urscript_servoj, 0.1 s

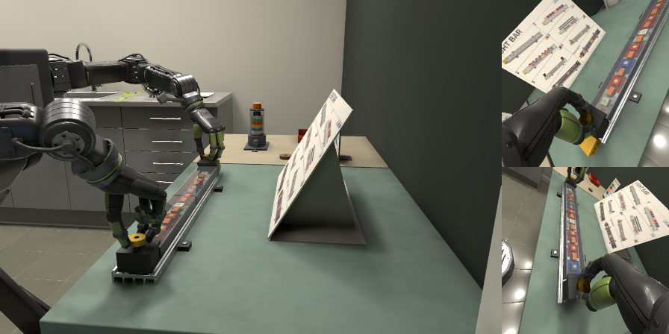R joints 83 68 -86 96 109 -58 -39, 480 -290 73, -2 -2 -100, 49 87 -2, 21, tips 16 29 124, 25 63 125, 6 67 125, -10 40 62, -21 39 56. L joints 95 69 -102 112 79 -46 18, 478 258 71, -1 -1 -100, -86 51 0, 20, tips 17 -30 124, 24 -64 125, 6 -66 125, -10 -40 62, -21 -40 56. Torso joints 382. Base. Camera 743 -875 368, -12 95 -28, 99 12 0
servoj([1.4485, 1.1866, -1.5081, 1.6761, 1.9032, -1.0151, -0.6808]) # right
rq_move(200) # right
set_thumb([0.016, 0.029, 0.124]) # right
set_index([0.025, 0.063, 0.125]) # right
set_middle([0.006, 0.067, 0.125]) # right
set_ring([-0.010, 0.040, 0.062]) # right
set_little([-0.021, 0.039, 0.056]) # right
servoj([1.6559, 1.2074, -1.7863, 1.9630, 1.3716, -0.8082, 0.3066]) # left
rq_move(201) # left
set_thumb([0.017, -0.030, 0.124]) # left
set_index([0.024, -0.064, 0.125]) # left
set_middle([0.006, -0.066, 0.125]) # left
set_ring([-0.010, -0.040, 0.062]) # left
set_little([-0.021, -0.040, 0.056]) # left
set_torso([0.382])
set_base([0.000, 0.000, 0.0000])

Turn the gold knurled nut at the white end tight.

servoj([1.4730, 1.2469, -1.5449, 1.8202, 1.6478, -0.8918, -0.2129]) # right
rq_move(240) # right
set_thumb([0.017, 0.047, 0.118]) # right
set_index([0.022, 0.052, 0.122]) # right
set_middle([0.006, 0.058, 0.122]) # right
set_ring([-0.010, 0.041, 0.061]) # right
set_little([-0.020, 0.039, 0.055]) # right
servoj([1.6655, 1.1853, -1.7939, 1.8400, 1.7339, -0.8032, -0.2577]) # left
rq_move(240) # left
set_thumb([0.016, -0.046, 0.119]) # left
set_index([0.022, -0.057, 0.123]) # left
set_middle([0.006, -0.058, 0.122]) # left
set_ring([-0.010, -0.040, 0.059]) # left
set_little([-0.021, -0.040, 0.054]) # left
set_torso([0.381])
set_base([0.000, 0.000, -0.0001])
